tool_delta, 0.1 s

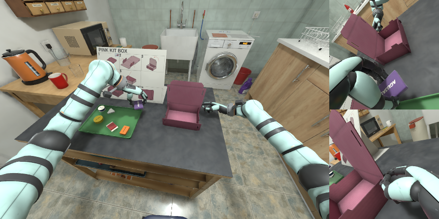R 192 426 394, -89 34 -29, -25 16 95, 0, tips 28 66 79, 24 92 102, 4 33 54. L -133 371 406, -1 100 0, -96 -1 -26, 37, tips 13 -15 104, 18 -64 105, 3 -65 105. Base. Head 2 31. Camera 471, -1 71 70, 100 1 0

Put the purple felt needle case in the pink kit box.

R500500500500500500500t500499500i500500500m500500500 L514465498501501482485t501485497i499512498m500504499 B500500500
